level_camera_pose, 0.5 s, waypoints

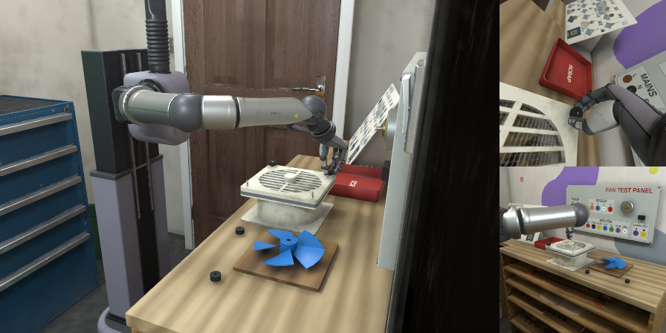R 222 355 996, -1 100 -2, 81 1 59, 15, tips 14 25 104, 20 52 106, 5 51 105, -8 35 48. Base. Camera 463, 0 33 94, 100 0 0
R556589499499600498581501559015t500500500i500500500m500500500r500500500 B500500500

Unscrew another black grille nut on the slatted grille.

R556589499499600500517500598000t500513496i498492497m500493497r500501499
